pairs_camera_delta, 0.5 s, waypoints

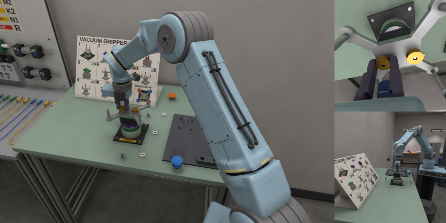R -161 -17 844, -1 78 63, 97 15 -17, 22. Base. Camera 651, 2 -78 -62

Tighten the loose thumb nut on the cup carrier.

position x=-2 y=+3 z=-3 rotation rx=-0.9 ry=+18.7 rz=+15.0 grip=-10 | base forward=+0 left=+0 turn_left=+0.0
